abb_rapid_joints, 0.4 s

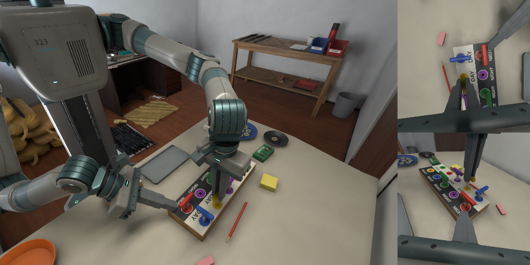R joints 29 14 -29 104 -138 72 -14, 674 6 832, 47 62 -63, 80 -60 0, 0. L joints 78 15 -76 59 -105 93 -40, 759 113 869, 0 -1 -100, -99 -14 0, 11. Torso joints 679. Camera 964 -174 1343, -57 57 -59, 70 71 1
T_ROB_R: MoveAbsJ [29.4,13.5,-29.2,104.4,-138.4,72.2,-13.7], vmax, fine, tool0;
T_ROB_R: g_MoveTo 0.0;
T_ROB_L: MoveAbsJ [78.5,15.0,-76.1,59.4,-105.2,93.0,-39.5], vmax, fine, tool0;
T_ROB_L: g_MoveTo 10.8;
Set_torso [679.4];

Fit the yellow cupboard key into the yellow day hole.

T_ROB_R: MoveAbsJ [29.4,13.5,-29.5,103.8,-138.5,72.5,-13.7], vmax, fine, tool0;
T_ROB_R: g_MoveTo 0.1;
T_ROB_L: MoveAbsJ [77.7,14.7,-76.5,58.7,-105.6,92.1,-39.8], vmax, fine, tool0;
T_ROB_L: g_MoveTo 0.0;
